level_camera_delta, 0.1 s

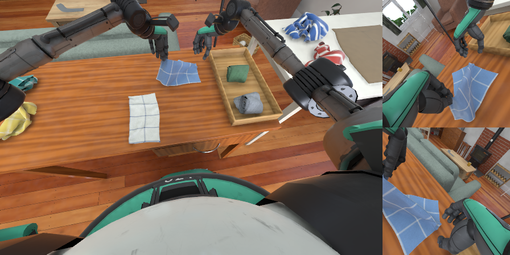R 52 400 569, -15 98 -11, -61 0 80, 37, tips 13 20 124, 23 73 126, 4 72 126, -12 73 122, -27 75 110. L -105 354 481, 1 100 0, -23 0 -97, 0, tips 16 -44 124, 22 -53 127, 5 -47 125, -12 -47 122, -28 -49 109. Base. Head -10 58. Camera 1273, 2 91 42, 100 -2 0

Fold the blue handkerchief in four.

R490514507496500506501t501500501i500500500m500500500r500500500l500500500 L500500500t503468483i496523490m500509495l500500500
